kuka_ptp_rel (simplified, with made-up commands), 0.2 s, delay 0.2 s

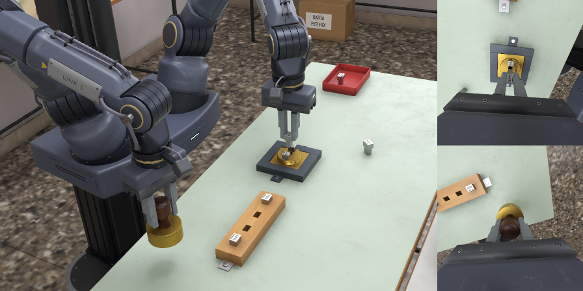R joints 42 23 40 96 -37 69 -162, 447 -337 123, 0 0 -100, -12 -99 0, 35. L joints -16 37 8 96 -28 59 -40, 462 70 83, 0 1 -100, -99 -17 0, 15. Torso joints 406. Base. Camera 1064 -891 782, -55 64 -54, 79 61 -7

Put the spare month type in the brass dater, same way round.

R: GRIP(25.1)
L: PTP_REL {A1 0.03, A2 0.05, A3 -0.03, A4 0.08, A5 -0.04, A6 -0.14, A7 0.02}
L: GRIP(0.0)
